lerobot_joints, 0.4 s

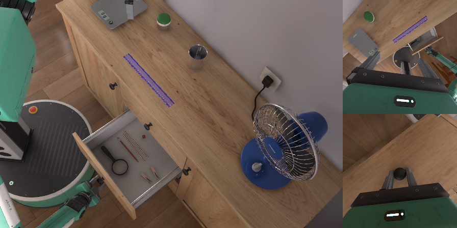R joints 35 50 -106 87 -139 -19 -146, 378 -188 84, 31 77 -55, -62 61 50, 34. L joints 146 41 -118 97 131 -98 49, 506 231 838, 0 0 -100, 0 -100 0, 110. Torso joints 507. Camera 654 -589 1714, 2 44 -90, 99 9 6
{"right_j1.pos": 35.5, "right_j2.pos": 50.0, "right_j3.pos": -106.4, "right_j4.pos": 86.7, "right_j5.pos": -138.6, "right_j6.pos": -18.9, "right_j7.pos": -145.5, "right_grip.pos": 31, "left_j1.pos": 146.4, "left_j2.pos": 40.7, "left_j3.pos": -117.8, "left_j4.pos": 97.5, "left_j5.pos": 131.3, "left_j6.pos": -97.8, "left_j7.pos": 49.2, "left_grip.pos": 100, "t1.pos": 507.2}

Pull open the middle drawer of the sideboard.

{"right_j1.pos": 34.8, "right_j2.pos": 52.0, "right_j3.pos": -106.9, "right_j4.pos": 87.4, "right_j5.pos": -139.1, "right_j6.pos": -20.3, "right_j7.pos": -145.9, "right_grip.pos": 0, "left_j1.pos": 146.4, "left_j2.pos": 40.7, "left_j3.pos": -117.8, "left_j4.pos": 97.6, "left_j5.pos": 131.3, "left_j6.pos": -97.8, "left_j7.pos": 49.3, "left_grip.pos": 100, "t1.pos": 507.4}
